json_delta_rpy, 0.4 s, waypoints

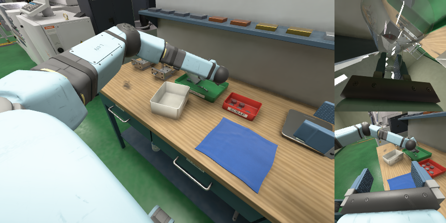R 473 -43 1179, 25 97 -7, 97 -25 -3, 94. L 770 402 1046, 44 87 -21, -82 29 -49, 22. Camera 130 55 1386, 54 48 -69, 66 -75 0

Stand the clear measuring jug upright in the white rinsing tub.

{"right": {"position": {"x": -0.7, "y": -0.4, "z": 0.4}}, "left": {"position": {"x": -18.9, "y": 1.7, "z": 25.9}, "rotation": {"roll": -8.1, "pitch": -5.1, "yaw": 3.1}, "grip": 0.00}}
